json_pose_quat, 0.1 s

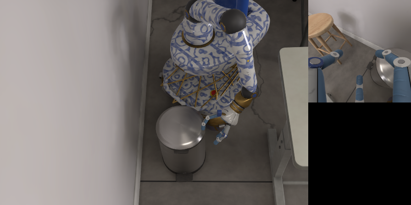R 368 390 554, 79 -8 -61, -44 -77 -46, 85, tips 0 -52 147, 43 25 147, -43 25 147. Camera 951 913 2138, -28 -45 -85, -73 67 -11
{"arm": {"position": [0.368, 0.390, 0.554], "rotation": [0.112, -0.839, 0.317, -0.428], "gripper": 0.085, "thumb": [0.000, -0.052, 0.147], "index": [0.043, 0.025, 0.147], "middle": [-0.043, 0.025, 0.147]}}

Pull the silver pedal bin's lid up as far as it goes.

{"arm": {"position": [0.392, 0.378, 0.507], "rotation": [0.087, -0.813, 0.382, -0.430], "gripper": 0.089, "thumb": [0.000, -0.053, 0.147], "index": [0.046, 0.026, 0.147], "middle": [-0.046, 0.026, 0.147]}}
